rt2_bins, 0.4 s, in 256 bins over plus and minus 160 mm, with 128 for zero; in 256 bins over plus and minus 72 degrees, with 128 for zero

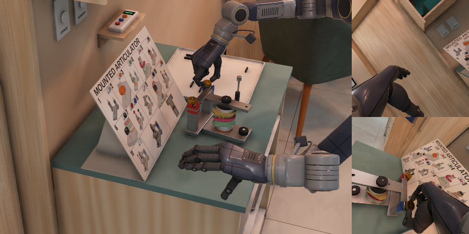R 494 -256 120, 0 -1 -100, 77 64 0, 13, tips 18 27 106, 17 66 108, 6 45 63, -10 42 56, -22 42 51. L 532 386 278, 65 -17 -74, -72 19 -67, 96, tips 15 12 123, 21 -106 124, 4 -106 125, -13 -107 122, -28 -104 102. Base. Camera 618 1324 1054, -2 -83 -56, -100 0 3

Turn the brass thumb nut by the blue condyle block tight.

0 127 128 128 128 129 60 255 128 128 128 128 128 128 128 128 128 128 128 128 128 128 128 128 128 128 128 128 128 0 128 128 128 128 128 128 128 128 128 128 128 128 128 128 128 128 128 128
